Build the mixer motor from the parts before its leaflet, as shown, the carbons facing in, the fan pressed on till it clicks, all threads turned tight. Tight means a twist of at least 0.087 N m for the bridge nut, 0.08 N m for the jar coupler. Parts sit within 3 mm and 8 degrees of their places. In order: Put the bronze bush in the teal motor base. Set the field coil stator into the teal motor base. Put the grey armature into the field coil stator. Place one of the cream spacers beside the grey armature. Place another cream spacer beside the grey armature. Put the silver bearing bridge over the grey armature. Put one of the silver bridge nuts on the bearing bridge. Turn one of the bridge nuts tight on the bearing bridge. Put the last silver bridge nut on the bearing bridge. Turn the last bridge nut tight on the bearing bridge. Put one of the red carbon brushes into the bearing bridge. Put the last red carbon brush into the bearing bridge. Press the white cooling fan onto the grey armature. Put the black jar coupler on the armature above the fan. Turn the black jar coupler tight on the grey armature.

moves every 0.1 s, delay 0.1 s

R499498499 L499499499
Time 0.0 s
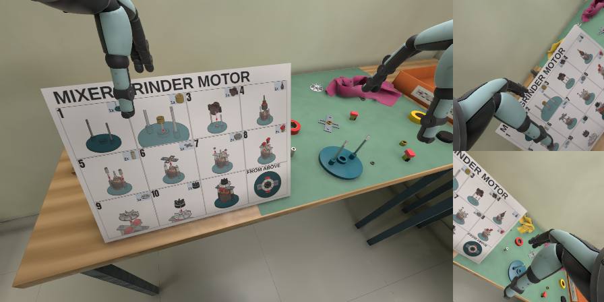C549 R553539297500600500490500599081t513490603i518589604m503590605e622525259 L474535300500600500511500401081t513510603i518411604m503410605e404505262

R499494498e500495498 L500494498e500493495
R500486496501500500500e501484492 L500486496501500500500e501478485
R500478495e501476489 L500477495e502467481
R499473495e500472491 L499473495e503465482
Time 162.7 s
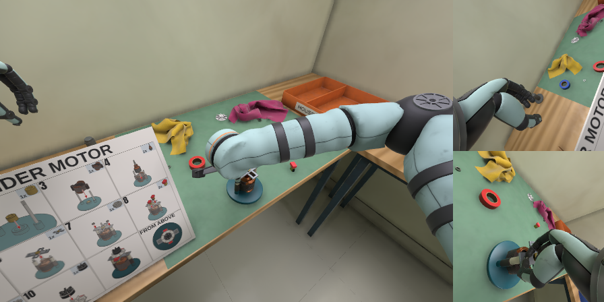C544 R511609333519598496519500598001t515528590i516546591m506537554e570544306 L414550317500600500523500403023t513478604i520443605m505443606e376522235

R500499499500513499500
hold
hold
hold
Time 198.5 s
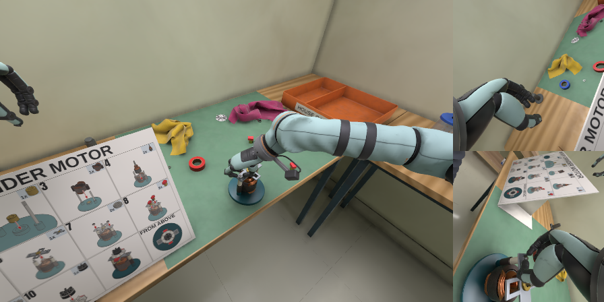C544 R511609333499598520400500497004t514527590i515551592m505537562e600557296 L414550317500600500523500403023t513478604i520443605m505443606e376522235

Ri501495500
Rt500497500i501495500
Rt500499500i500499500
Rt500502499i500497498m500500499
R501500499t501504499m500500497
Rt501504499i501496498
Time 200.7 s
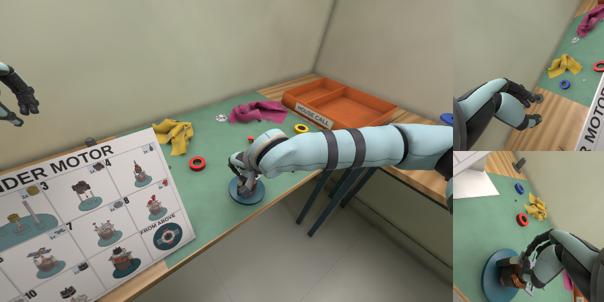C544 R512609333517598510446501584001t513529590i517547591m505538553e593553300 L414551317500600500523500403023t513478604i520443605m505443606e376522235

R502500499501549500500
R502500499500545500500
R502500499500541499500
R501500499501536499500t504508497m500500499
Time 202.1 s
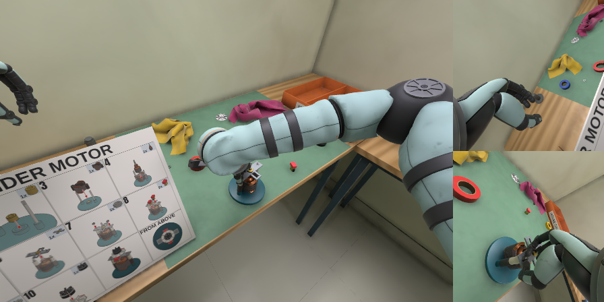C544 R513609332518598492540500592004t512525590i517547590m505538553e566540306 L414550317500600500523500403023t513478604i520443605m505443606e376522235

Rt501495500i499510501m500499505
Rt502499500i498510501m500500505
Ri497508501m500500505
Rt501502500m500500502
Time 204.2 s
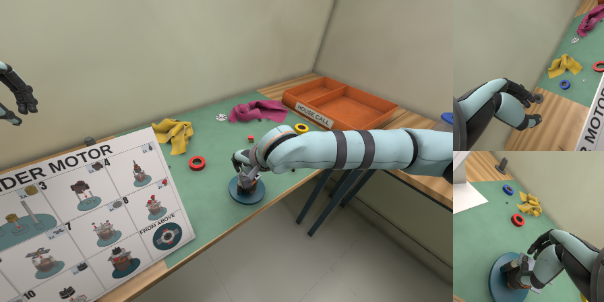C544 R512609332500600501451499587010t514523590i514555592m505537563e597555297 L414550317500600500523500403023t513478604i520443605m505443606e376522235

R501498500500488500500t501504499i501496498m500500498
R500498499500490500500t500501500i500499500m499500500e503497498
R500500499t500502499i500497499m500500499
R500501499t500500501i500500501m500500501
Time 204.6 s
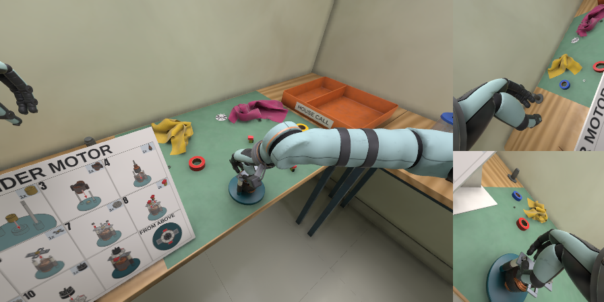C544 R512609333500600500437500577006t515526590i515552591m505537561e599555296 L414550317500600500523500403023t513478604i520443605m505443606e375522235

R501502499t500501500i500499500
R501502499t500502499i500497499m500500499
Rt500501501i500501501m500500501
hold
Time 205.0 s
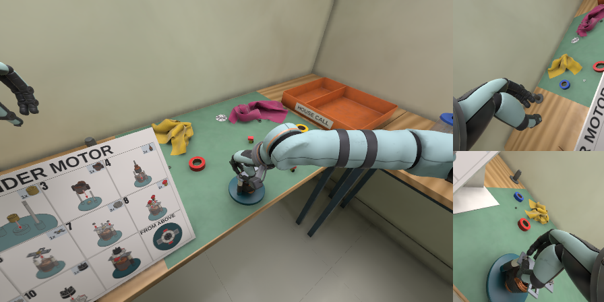C544 R512610333500600501436499577004t514527590i515552591m505536563e599555297 L414550317500600500523500403023t513478604i520443605m505443606e376522235

Rm500500501
hold
Rt500502499i500497499
Rt501510496i501490495m500500498
Rt502517491i503483490m500500497
Rt503520489i504481488
Rm500500497
Rt503519489i503485491m500500497
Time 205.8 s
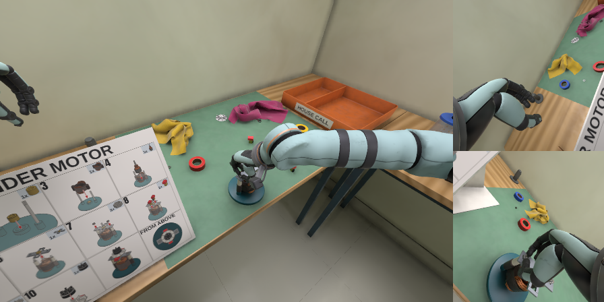C544 R512610333500600501436499577000t515529589i516548589m505537559e599555297 L414550317500600500523500403023t513478604i520443605m505443606e376522235

hold
Rm500500497
hold
R500501500499502500500
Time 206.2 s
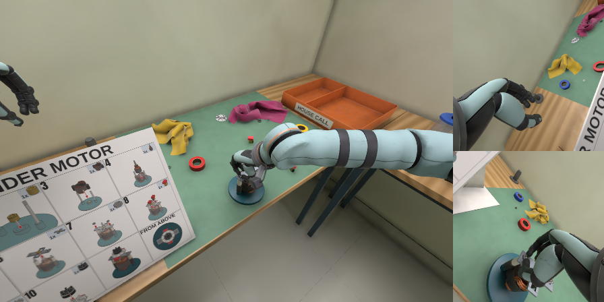C544 R512610333500600501436499577000t514530590i516548590m505537556e599555297 L414550317500600500523500403023t513478604i520443605m505443606e376522235

R501502499499511500500m500500498
R501502499500522500500
R501502499500530500500
R501502499500534500500t504519488m500501499
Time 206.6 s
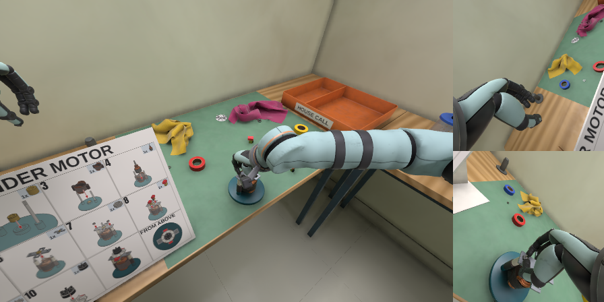C544 R512610333500600500455500589000t513530590i516548590m505537554e597555298 L414550317500600500523500403023t513478604i520443605m505443606e376522235

R501502499500536500500
R501502499500535499500
R501502499500532499500
R501502500500528499500
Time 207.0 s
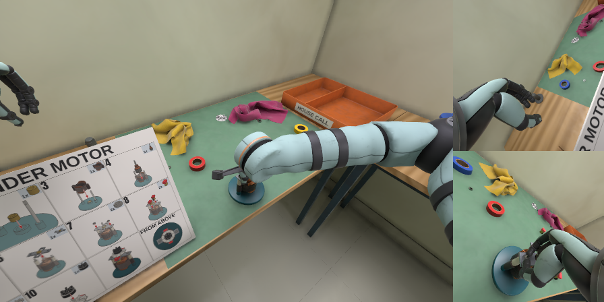C544 R512610333499600500505500600000t512530590i516548590m505538553e587553303 L414550317500600500523500403023t513478604i520443605m505443606e376522236

R501501500500517500500
hold
hold
Rt505515491i502488492
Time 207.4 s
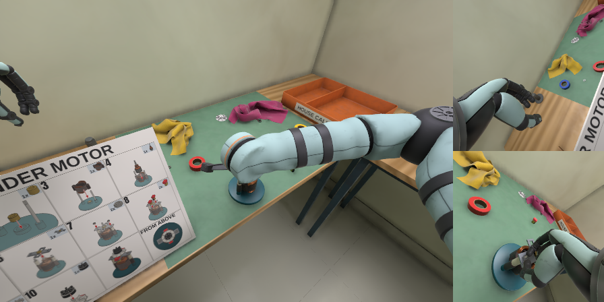C544 R512609332499600500525500597000t511530590i516548590m505538553e580550305 L414550317500600500523500403023t513478604i520443605m505443606e376522235

Rt502505498i501495498
Rt500499500i499500500
Rt500498500i499501500
Rt500498500i499503500
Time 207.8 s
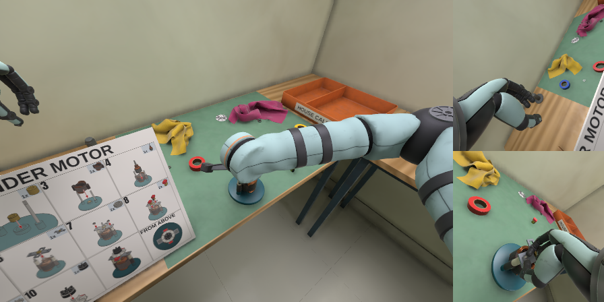C544 R512610333500600500525500597001t511529590i516548590m505537553e580550305 L414550317500600500523500403023t513478604i520443605m505443606e376522235

Rt500497500i499504500
Rt501494501i499506501m500500502
Rt502494501i499507501m500498504
Rt504494502i499507502m500499507
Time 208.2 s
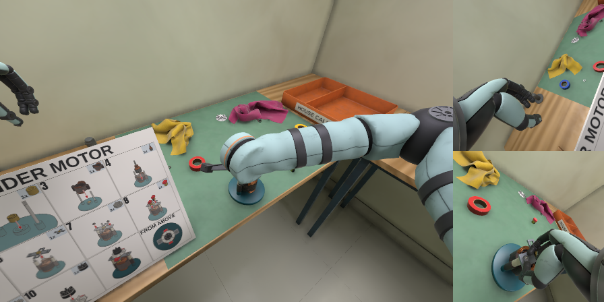C544 R512610332500600500526500597006t511525589i515552590m505537554e580550305 L414550317500600500523500403023t513478604i520443605m505443606e376522235

Ri499506502m500500506
Rt503497501i499505502m500500506
Rt501500500i500500501m500501504
R502499500t501504499i501496499m500501501
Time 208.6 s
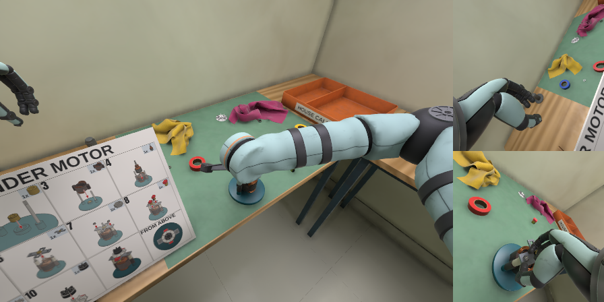C544 R512610333500600500525500597011t515522590i514556591m505536562e580550305 L414550317500600500523500403023t513478604i520443605m505443606e376522235

R502498500t500509498i501492498m500500498
R502497499t500509497i501491497m500500497
Rt499498501i499503502m500501502
Rt500495501m500500503
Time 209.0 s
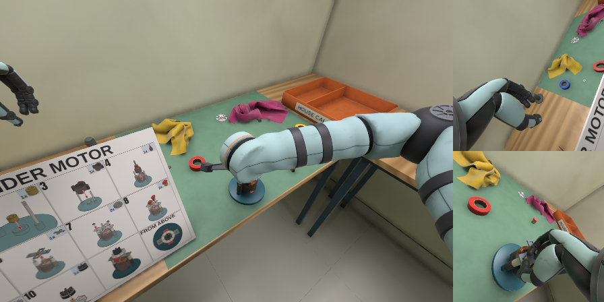C544 R512609332500600500525500597002t515528589i515549589m505536560e580549304 L414550317500600500523500403023t513478604i520443605m505443606e376522235

Rt500494502i499506502
Rt500497501m500501502
R502498500500497500500t500500501
R502498500500483500500t500501500m500502502
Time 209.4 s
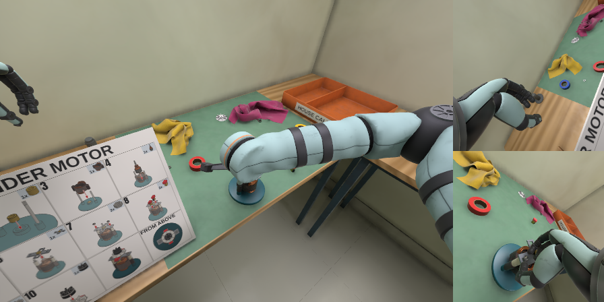C544 R513609332500600500524500597010t514523591i514555591m505536563e581549304 L414550317500600500523500403023t513478604i520443605m505443606e376522235

R501498500500466500500
R501498500500455501500m500500499e537515485
R500498500500450501500
R499499500501452501500
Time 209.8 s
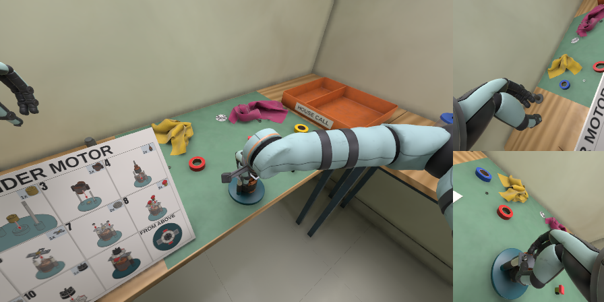C544 R512609333501600499462501593010t514523591i514556591m505537563e594555299 L414550317500600500523500403023t513478604i520443605m505443606e375522235

R499499500501459501500
R500498501501475501500
hold
R500498499
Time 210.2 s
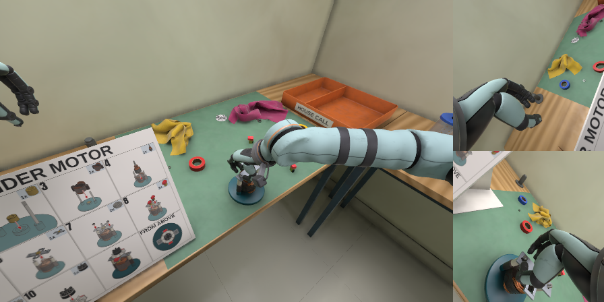C544 R512609333500600501429500571010t514523591i514556591m505537562e599556296 L414551317500600500523500403023t513478604i520443605m505443606e376522235

R500498498500500501500
hold
R500499499500497500500t500502500i500497500
R500500499500481500500t500502499i500498499
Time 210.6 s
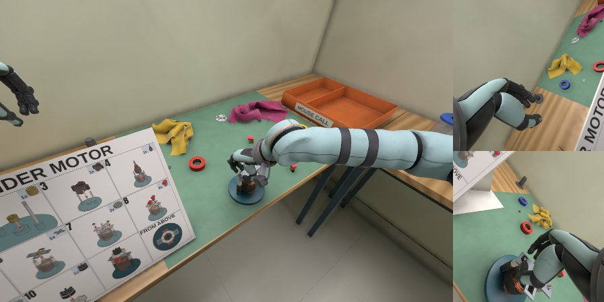C544 R512609333500600501429500570010t514523591i514555591m505537562e600557296 L414550317500600500523500403023t513478604i520443605m505443606e376522235

R499499498500465500500t501508497i502492497m500500498
R499498499500464500500t500501500i500499500m499500500
R500499499500470500500t501505498i501495498m500500499
R500499499500482501500t501509496i501491496m500500497
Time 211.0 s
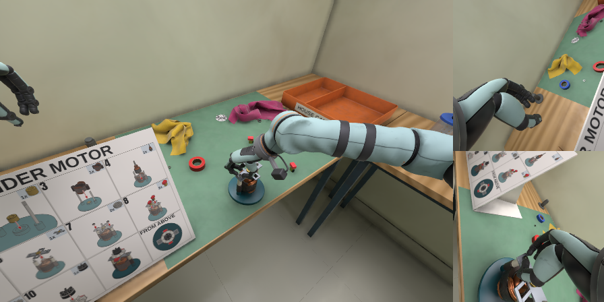C544 R511609333500600500405500531003t515528590i515551590m505537561e600558296 L414550317500600500523500403023t513478604i520443605m505443606e375522235

R500500499t501511495i502489495
R500501499t499498501i499504503m500500502
R500503499t499497501i499505503m500499503
Ri498506503
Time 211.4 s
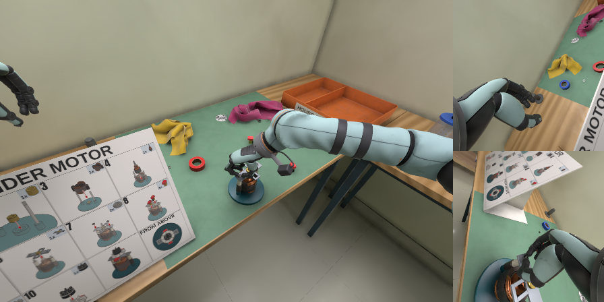C544 R511610333499600500402499521002t515528590i515550591m505536561e599560296 L414550317500600500523500403023t513478604i520443605m505443606e375522235

Rt500497502m500500501
Ri499504502
R501501499500500499500
hold
Ri499503502
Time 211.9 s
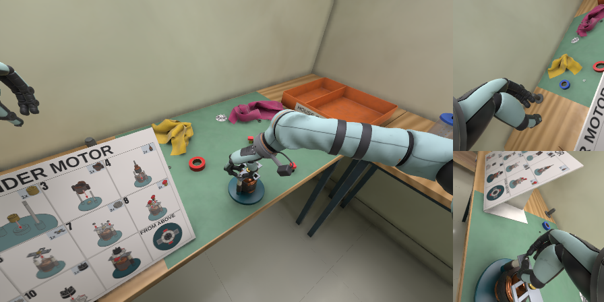C544 R511610333499600500402499521004t515527590i515552591m505536562e599560296 L414551317500600500523500403023t513478604i520443605m505443606e376522235

Rt500502501i500499501
Rt500505500i500496501
Rt500502500
Rt500499500i500495500
Ri500495500
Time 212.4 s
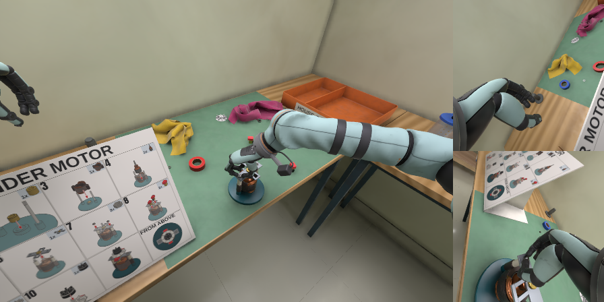C544 R511610333500600500402500521001t515528590i515548591m505536562e599560296 L414551317500600500523500403023t513478604i520443605m505443606e375522235

Rt500502499i500498499
Rt501510495i501493496m500500498
Rt502516491i503489492m500500497
Rt502517491i503488492
Rt502517491i503486492m500500497
Rm500500497
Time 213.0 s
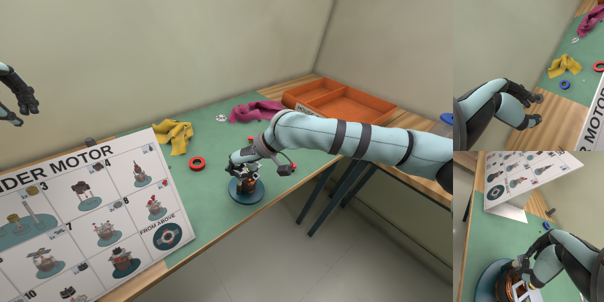C544 R511610333500600500402500521001t515528590i516547591m505536560e599560296 L414550317500600500523500403023t513478604i520443605m505443606e376522235

Ri503486491
Rm500500497
R501501499500502500500
R501502499500512500500
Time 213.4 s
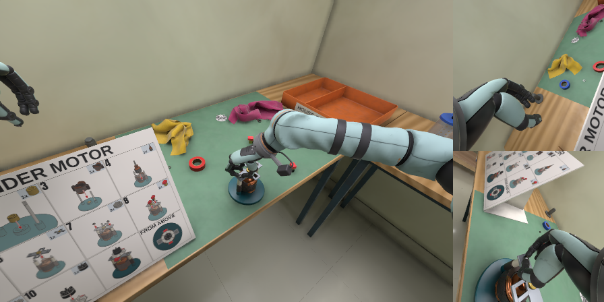C544 R511610333500600500402500521000t515528590i516547591m505536557e599560296 L414551317500600500523500403023t513478604i520443605m505443606e376522235

R502502499500523500500m500500498
R502501499500529500500
R502502499500532499500
R503502499500532500500m500501499
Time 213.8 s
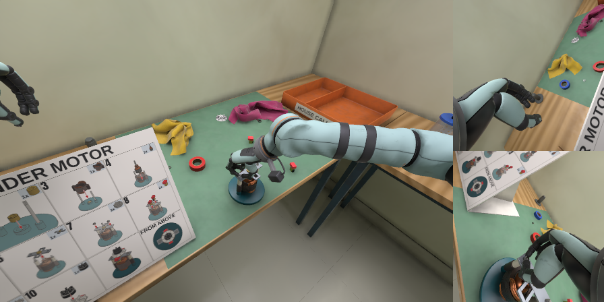C544 R511610333500600500412500548000t512529590i516547591m505536554e600557296 L414551317500600500523500403023t513478604i520443605m505443606e376522235

R503502500500528500500
R502502500500517500500
Rt507517490
hold
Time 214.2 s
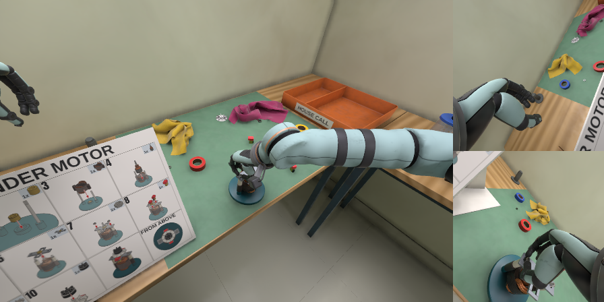C544 R511610333500600500437500578001t510528590i516547591m505537553e598555297 L414551317500600500523500403023t513478604i520443605m505443606e376522235

hold
Rt506513493i502489493
Rt502505498i500496498
Rt500499500i500501500
hold
